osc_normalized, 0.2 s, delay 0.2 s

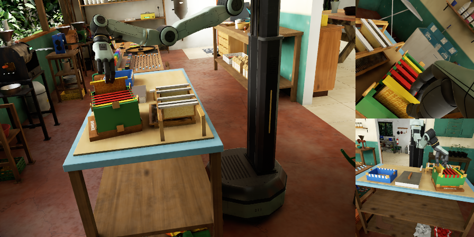R 750 339 1064, 12 2 -99, -21 98 0, 13, tips 19 41 148, 30 73 150, 8 73 150, -13 52 67. Base. Camera 557 1644 1403, -7 -91 -40, -99 12 -8

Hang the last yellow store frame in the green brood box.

[-0.002, 0.002, -0.065, -0.031, -0.002, 0.000, 1.00, 0.000, 0.000, 0.000, 0.000, 0.000, 0.000, 0.000, 0.000, 0.000, 0.000, 0.000, 0.000, 0.000, 0.000, 0.000]
